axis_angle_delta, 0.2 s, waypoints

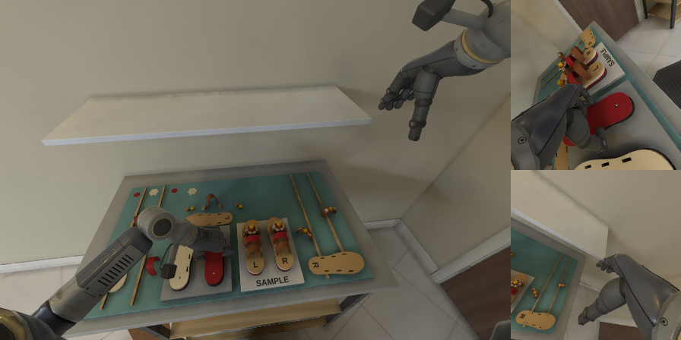R 483 -256 480, 0 0 -100, 100 0 0, 96, tips 15 -12 123, 21 106 124, 4 106 125, -13 107 122, -28 104 102. L 378 146 51, 2 6 -100, -25 97 5, 32, tips 16 -15 109, 16 -78 108, 6 -45 63, -10 -43 56, -22 -42 51. Base. Camera 116 4 669, 73 4 -68, 5 -100 0

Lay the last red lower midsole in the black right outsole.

right position: 0.0 0.0 0.0; rotation: -0.17 -0.98 -0.04 0.1
left position: 0.0 0.0 -0.9; rotation: 0.21 0.81 -0.55 0.5; gripper: 1.7; thumb: 0.0 -1.0 -0.2; index: 0.1 0.9 -0.2; middle: 0.0 0.1 0.1; ring: 0.0 0.0 0.1; little: 0.0 0.0 0.0
base: 0.0 0.0 0.0
